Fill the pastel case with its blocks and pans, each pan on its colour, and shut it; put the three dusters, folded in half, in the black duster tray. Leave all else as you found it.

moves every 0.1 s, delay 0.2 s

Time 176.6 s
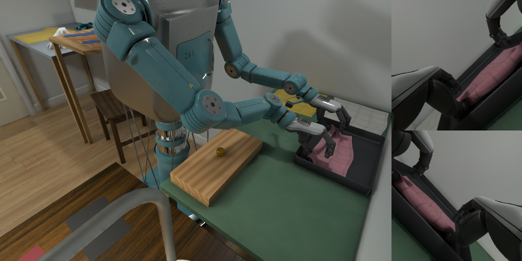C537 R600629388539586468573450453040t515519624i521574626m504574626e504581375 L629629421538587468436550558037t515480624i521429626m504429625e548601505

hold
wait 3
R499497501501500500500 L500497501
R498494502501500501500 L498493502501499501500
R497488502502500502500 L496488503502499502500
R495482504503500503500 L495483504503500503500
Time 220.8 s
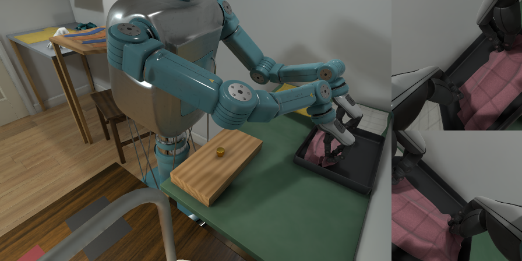C537 R608629384500600500577500436000t515540625i525548625m503548626e523571368 L632628417500600500428500570000t511451622i520454624m503449626e574601489

R500496500 L500496500t501505501
R500498500 L500498500
Lt500504501i502495502
L500500500t500503500
hold
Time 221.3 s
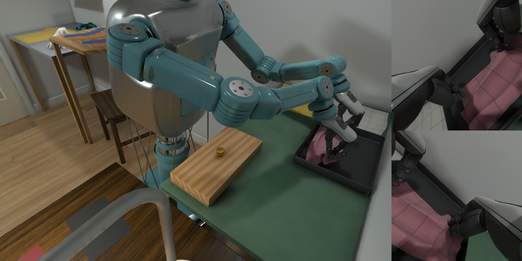C537 R608626384500600500577500436000t515540625i525548625m503548626e523570367 L632626417500600500428500570000t512453622i522454624m503449626e575600489

Li502496501
hold
hold
Lt499504501i502494502m499497500
Lt499514502i503485504m499488502
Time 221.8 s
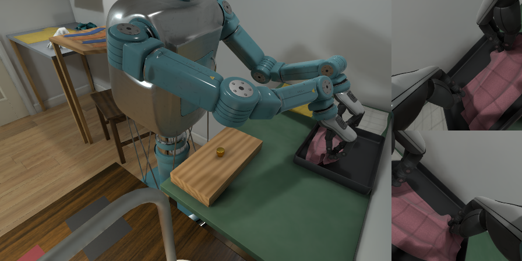C537 R608626384500600500577500436000t515540625i525548625m503548626e523570367 L632626417500600500428500570000t512454621i523454624m503449626e575600489

Lt499526502i502475504m498480501
Lt500526501i500477501m499478501
Lt501517501i498488499m501486499
Lt502507500i498488498m502494498
Li498495498
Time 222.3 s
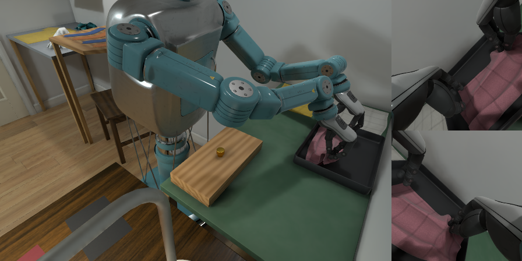C537 R608626384500600500577500436000t515540625i525548625m503548626e523570367 L632626417500600500428500570038t512480623i525430628m501426628e575600489

Lt502500500m501500499
Li499501499m501500500
hold
Lt501499501i499500500
hold
Lt501499501i499501499m501501499
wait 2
L500501497500501500500
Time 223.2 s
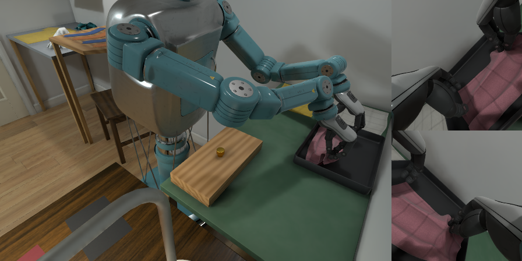C537 R608626384500600500577500436000t515540625i525548625m503548626e523570367 L632626417500600500428500570040t515481624i522426625m504426625e575600489

L500503495500503500500
L500504493501505500500
L500505492501505501500
L500506491501505501500
L500507493501504501500
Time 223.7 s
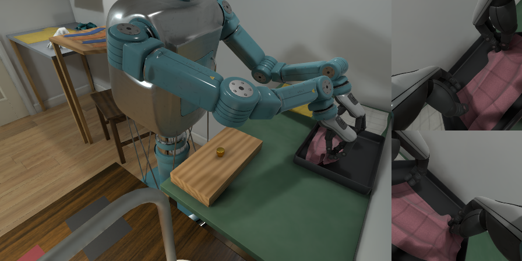C537 R608626384500600500577500436000t515540625i525548625m503548626e523570367 L632627414499600501432499574040t515481624i521426625m505426625e575599487

L500508496500503500500
L500509498
L499509499
L500507500
L500504500
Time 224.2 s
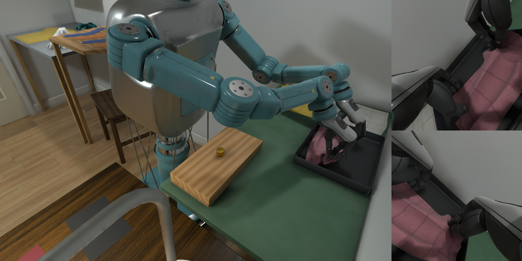C537 R608626384500600500577500436000t515540625i525548625m503548626e523570367 L632632412499600502436498577040t515481624i521426625m505426625e575599486

hold
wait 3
L500501500
L500504500
L500506500
L500505500
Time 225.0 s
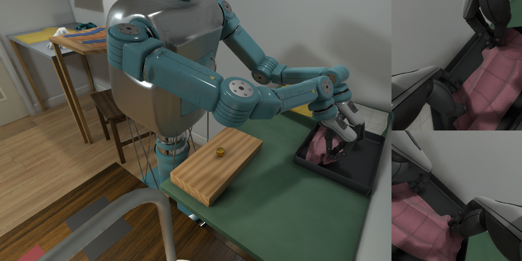C537 R608626384500600500577500436000t515540625i525548625m503548626e523570367 L632633412499600502436498577040t515481624i521426625m505426625e575600486

L500504501
hold
Li500499501m499500501
L500503501
Li499499501
L500503501m500499500
Lt501500500i500498500
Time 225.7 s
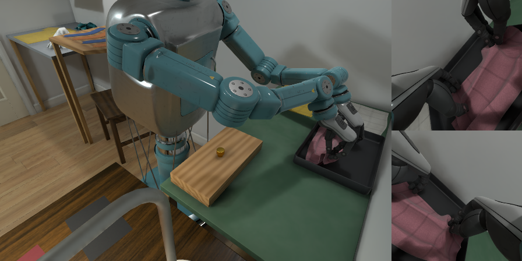C537 R608626384500600500577500436000t515540625i525548625m503548626e523570367 L632634412499600501436499577040t515481625i521426625m504426625e574600486

L500503501i500498500
hold
Li500498500
hold
Lt500495500i500505500m500505500
L499502502i500505500
L498502503t500495500m500505500
L498502503t500495500i500505500m500505500
L498502503t500496500i500505500m500505500
L498503503t500496500i500505500m500505500
L498503503t500495500i500505500m500505500
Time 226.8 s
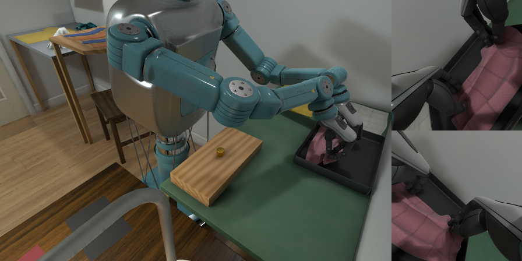C537 R608626384500600500577500436000t515540625i525548625m503548626e523570367 L632634413499600501436498577028t515475625i521432625m504432625e574601487

L498503503t500495500i500505500m500505500
L498503503t500495500i500505500m500505500
L497503503t499495500i500505500m500505500
L497503503t499495500i500505500m500505500
L498503503t500495500i500505500m500505500
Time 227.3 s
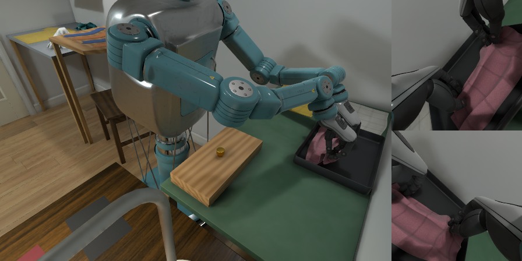C537 R608626384500600500577500436000t515540625i525548625m503548626e523570367 L631634414499600501436498577014t516468625i521440625m504440625e573601488

L499503503t500495500i500505500m500505500
Lt500494500i500506500m500505500
Lt500494500i500506500m500505500
Lt500494500i500507499m500506500
Li500507498m500506499
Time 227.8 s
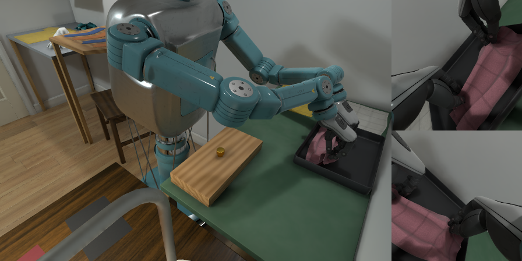C537 R608626384500600500577500436000t515540625i525548625m503548626e523570367 L630634415499600501436498577001t515462625i521446626m504447626e573602489

Lt501488496i499508497m500504498
Lt502479493i499513495m501506496
Lt502473489i498516493m501508495
L499503501
Lt502473490
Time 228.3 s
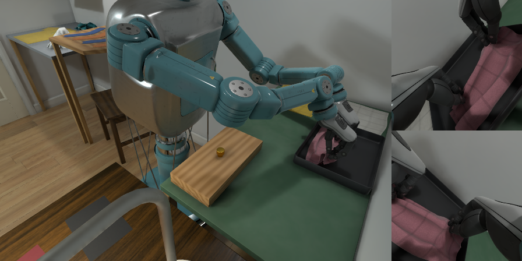C537 R608626384500600500577500436000t515540625i525548625m503548626e523570367 L630634415499600501436498577000t515462626i522450626m504449626e573602489

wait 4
L500502501
R500499500 L500500501
R500498500 L501497502
R500497500 L502492502
R500496499 L502488501
R500495499 L502485501
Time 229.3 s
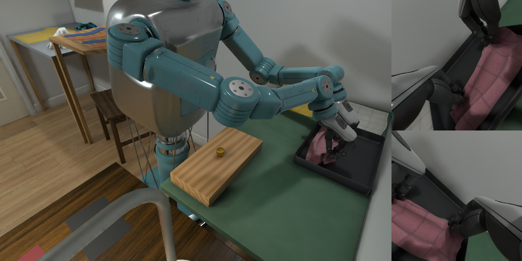C537 R608626384500600500577500436000t515540625i525548625m503548626e523570367 L630633415499600502436498577000t514462626i522451625m504450626e574601489

R500493500 L503482502
R500490500 L503479502500499500500
R500486500499499500500 L504478501499498499500
R500482500499499499500 L504478500499497499500
R501480501499499499500 L504478500499497499500
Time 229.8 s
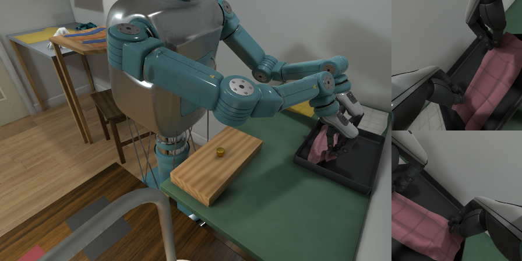C537 R608621384500600500577500436000t515540625i525548625m503548626e523567366 L631623416499600501435498576000t514462626i522450625m504450626e577598489

R501479500499499499500 L504478500499497499500
R501478500498499499500 L504478500498497498500
R500479500498499499500 L503478500498497498500
R501479501499499498500e501487496 L504478500499497498500
R501479499499499498500 L504478499499497498500
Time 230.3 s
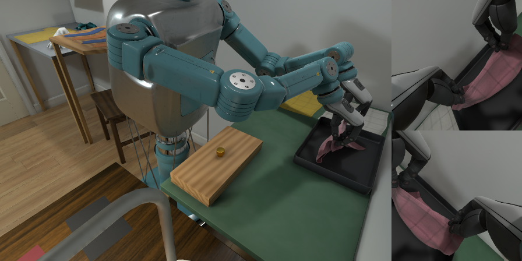C537 R608610384502600498578497437000t515540625i525548625m503548626e524563364 L633612415502600498431503572000t514462626i522450625m504450626e579595487

R502479498498499498500 L505478498498498498500
R504479497498500498500 L505479497498499498500
R506479496498500498500 L506479496498499497500
R506480495498500497500 L507480496497500497500
R506480495497500497500 L507480495497500497500
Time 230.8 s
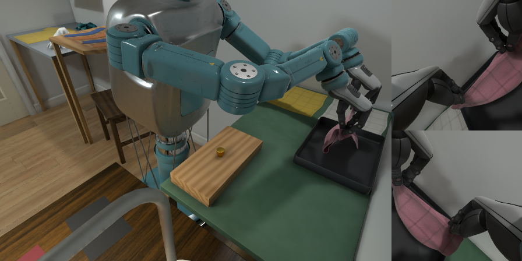C537 R610599383506600495578492438000t515540625i525548625m503548626e524557363 L636600414506600495428507569000t514462626i522451625m504450626e582591484

R505480495497500497500 L506481495498500497500
R505482495498500497500 L506482496498500497500
R504484495498500498500 L505484497498500498500
R504487497498500498500 L504487497498500498500
R503490498 L503491498m501508496
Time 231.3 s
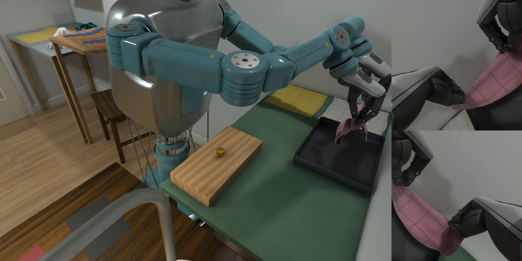C537 R613589381511599491578485439000t515540625i525548625m503548626e525552364 L639590412511599491429514569000t514462626i522451625m504450626e584586482

R502494498 L502494499
R501497498 L502496499
R500499499
hold
hold
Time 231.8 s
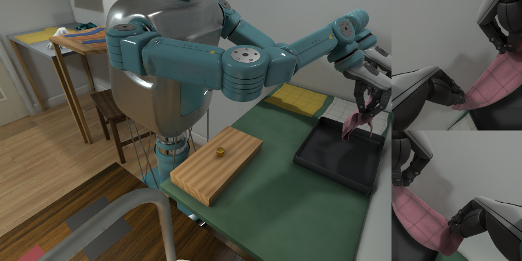C537 R614585380513599489578483439000t515540625i525548625m503548626e525550364 L640586410512599490429516568000t514462626i522451625m504450626e585584481

hold
hold
hold
hold
hold
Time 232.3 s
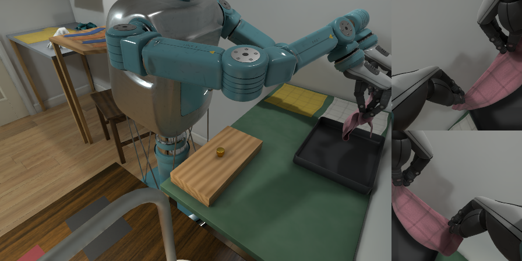C537 R614585380513599489578483439000t515540625i525548625m503548626e525550364 L640585410512599490429516568000t514462626i522451625m504450626e585584481

hold
hold
hold
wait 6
R499499501499500499500 L499501502499500500500
R498498502 L498501502497500501500
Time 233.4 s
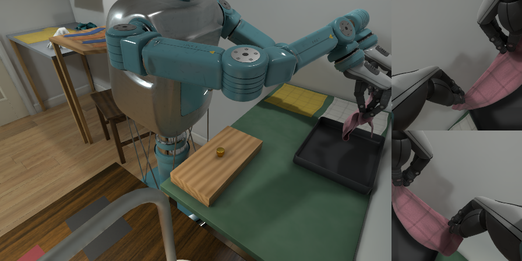C537 R614585380513599489578483439000t515540625i525548625m503548626e525550364 L640585410512599490429516568000t514462626i522451625m504450626e585584481

R496495503498500498500 L496502504495500503500
R494492505498499497500e499494495 L495503505493500505500
R492490508497499496500 L493504507491500507500
R491487509497500496500 L491505508489500509500
R491486510496500496500 L489506508488500509500
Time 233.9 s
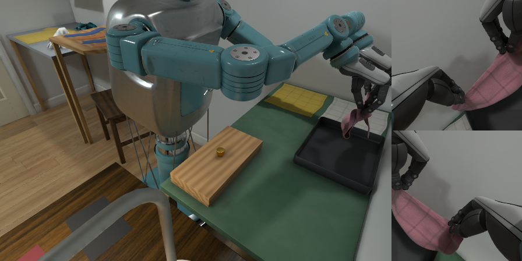C537 R612581382518597485577477441000t515540625i525548625m503548626e524549362 L638587412506598479428518567000t514462626i522451625m504450626e583588484

R491486511496500496500 L489506508488500509500
R491487511496500495500 L489507507488500510500
R491487511496500495500 L488507506488500510500
R491487511496500496500 L488507505488501510500
R491487512497500496500 L488507505488501510500
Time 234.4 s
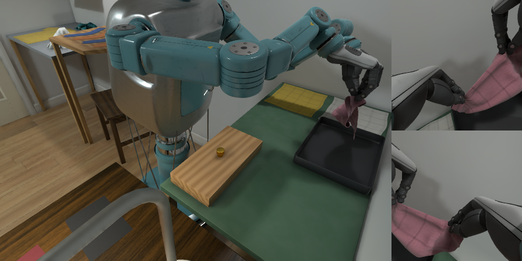C537 R608574387526594478574466443000t515540625i525548625m503548626e524546361 L631590415489590458424519562000t514462626i522451625m504450626e578597489

R492488512497500496500 L487507504488500510500
R492488512496500496500 L486507503488500510500
R491488512496500496500 L485506502488500510500
R491488512497500496500 L484506502488500510500
R492489511497500496500e501491504 L484506501488500510500
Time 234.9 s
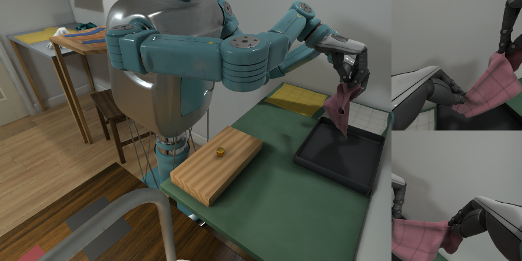C537 R603567393533590472572457445000t515540625i525548625m503548626e525544363 L623592417473575440421519558000t514462626i522451625m504450626e570605491

R492488511496500496500e501489505 L484505500488500510500e482512505
R492488511496500496500e501486505 L484504499488500510500e484511510
R492489512497500496500e501482506 L483504499488500510500e483512508
R492490511497500497500e500479507 L483503498488501510500e483511508
R493490511498500497500e499480507 L483502497489501510500e484509510
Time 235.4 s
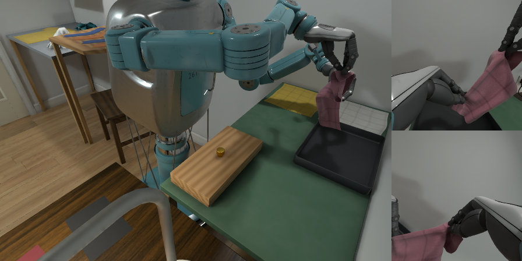C537 R599561399540585466568448448000t515540625i525548625m503548626e525537365 L614594416461554425418516554000t514463626i522451625m504450626e560612494

R494491509498500497500e500486506 L485501498490500508500e486507509
R495493507498500498500e500493505 L488501498492500506500e488506507
R497496504499500499500e501497504 L492502498495500504500e493504507
R498497503499500499500 L495501499497500503500e497501507
hold
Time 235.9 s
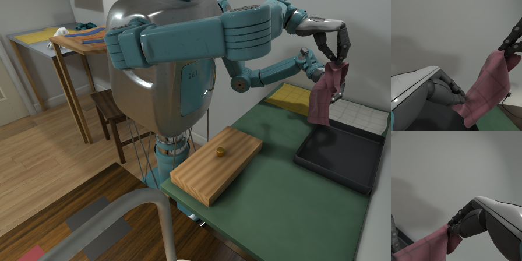C537 R597557403544582463566443450000t515540625i525548625m503548626e525531368 L607594415455536418416513552000t514463626i522451625m504450626e553616499

hold
hold
hold
hold
hold
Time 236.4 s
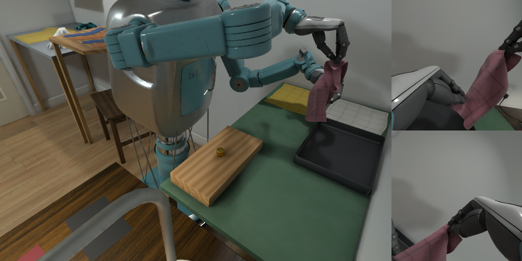C537 R596557404544582463565442451000t515541625i525548625m503548626e525531369 L606594415454534418416513552000t514463626i522451625m504450626e553616500

hold
hold
hold
hold
Lt503477492i498510496m501505497
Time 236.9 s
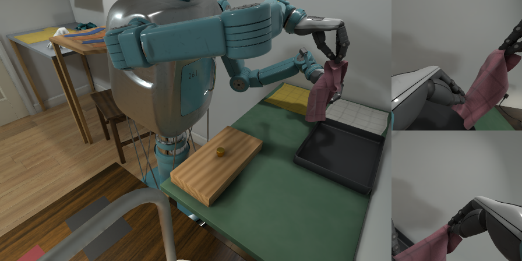C537 R596557404544582463565442451000t515541625i525548625m503548626e525531369 L606594415454534418416513552000t514463626i522451625m504450626e553616500

Lt502495497i499494501m500491500
Lt501516499i500476502m500480501
Lt501524498i500473500m500476500
Lt500526499i499477499m500483499
L500500500t500514499i499487498m500487499
Lt500505500
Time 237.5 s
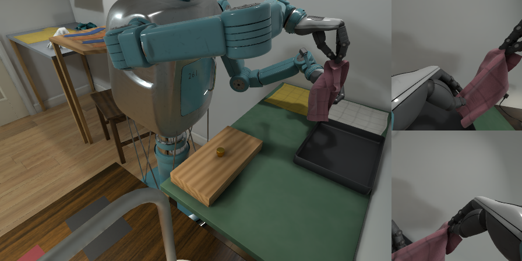C537 R596556404544582463565442451000t515541625i525548625m503548626e525531369 L606594415454534418416513552033t515477625i522429626m504430626e553616500

Li500498500m500496500
hold
Lt500499500
hold
hold
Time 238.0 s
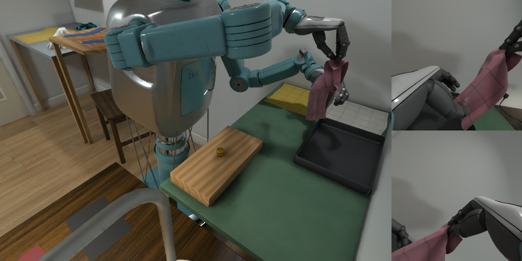C537 R596556404544582463565442451000t515541625i525548625m503548626e525531369 L606594415454534418416513552051t515486624i521420625m504421625e553616500

hold
hold
hold
hold
hold
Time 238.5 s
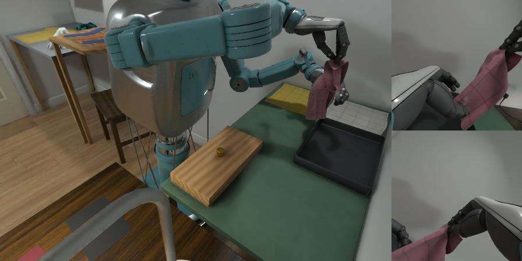C537 R596556404544582463565442451000t515541625i525548625m503548626e525531369 L606594415454534418416513552050t515486624i521421625m504421625e553616500

hold
hold
hold
hold
hold
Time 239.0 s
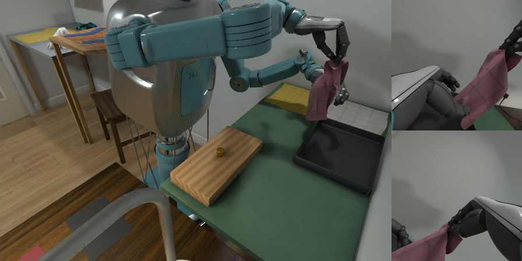C537 R596556404544582463565442451000t515541625i525548625m503548626e525531369 L606594415454534418416513552050t515486624i521421625m504421625e553616500

hold
L501500501t500495500i500505500m500504500
L501499502m500505500
L502499503t500495500i500505500m500505500
L502499503t500496500i500505500m500505500
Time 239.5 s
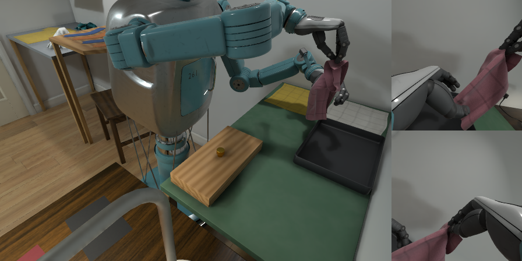C537 R596556404544582463565442451000t515541625i525548625m503548626e525531369 L606594415454534418416513552046t515484624i521423626m504423625e553616500

L501499502t500496500i500505500m500505500
Lt500496500i500505500m500505500
Lt500496500i500505500m500505500
Lt500496500i500505500m500505500
Lt500496500i500506500m500505500
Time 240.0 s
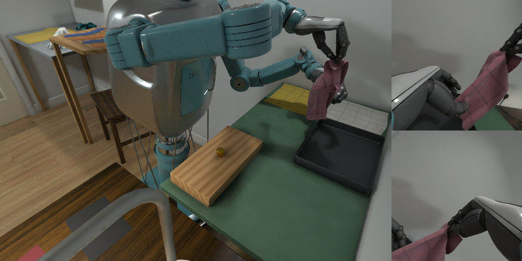C537 R596556404544582463565442451000t515541625i525548625m503548626e525531369 L607593416454534418416513552032t515478624i521430626m504430625e553616501

Lt500496500i500506500m500505500
Lt500495500i500506500m500505500
Lt500495500i500506500m500505500
Lt499495500i500506500m500505500
Lt499495500i500506500m500505500
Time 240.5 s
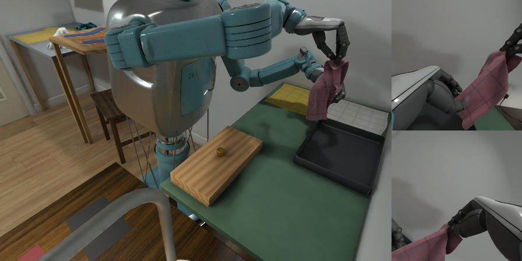C537 R596556404544582463565442451000t515541625i525548625m503548626e525531369 L607593416454534418416513552018t516471624i521439626m504438625e553616501

Lt500495500i500506500m500505500
Lt500495500i500506500m500505500
Lt500495500i500507499m500505500
Lt500495500i500507498m500505500
Lt500494500m500505500
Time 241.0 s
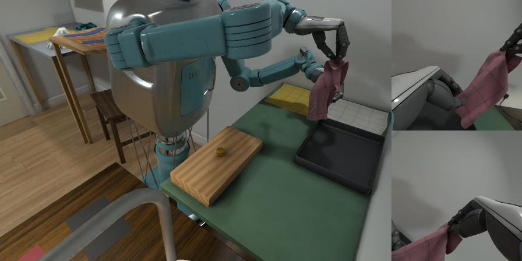C537 R596556404544582463565442451000t515541625i525548625m503548626e525531369 L607593416454534418416513552003t515464625i521447626m504446626e553616501

Lt500493500m500506500
Lt500492497i500506498m500503498
Lt501483494i499512496m500505497
Lt502476490i498517493m501508495
Lt503475490
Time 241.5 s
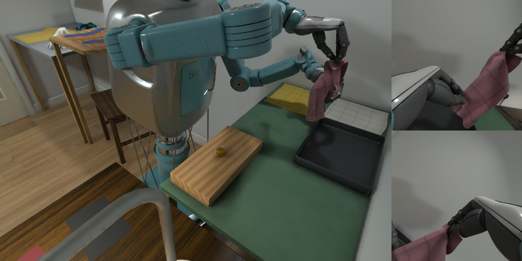C537 R596556404544582463565442451000t515541625i525548625m503548626e525531369 L607593416454534418416513552000t515463626i522449626m504450626e553616500

hold
Li500517493
hold
hold
hold
